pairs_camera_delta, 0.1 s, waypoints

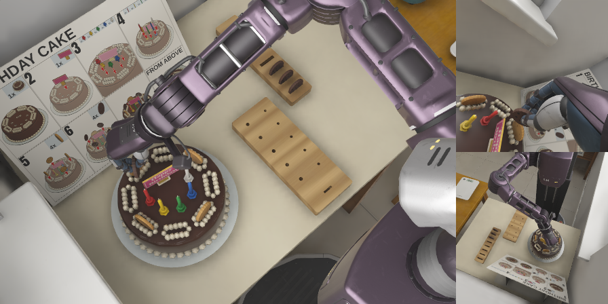R -164 20 853, 0 40 92, -99 12 -6, 2, tips 13 31 105, 21 46 106, 5 46 106, -8 35 49, -18 34 44. Base. Camera 991, -1 -40 -92

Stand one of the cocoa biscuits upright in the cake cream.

position x=-24 y=+44 z=+22 rotation rx=-0.2 ry=-1.3 rz=-2.1 grip=-2 thumb thumb_x=+1 thumb_y=+11 thumb_z=-3 index index_x=-1 index_y=-5 index_z=-1 middle middle_x=-1 middle_y=-6 middle_z=-2 ring ring_x=+0 ring_y=+0 ring_z=+0 little little_x=+0 little_y=+0 little_z=+0 | base forward=+0 left=+0 turn_left=+0.0
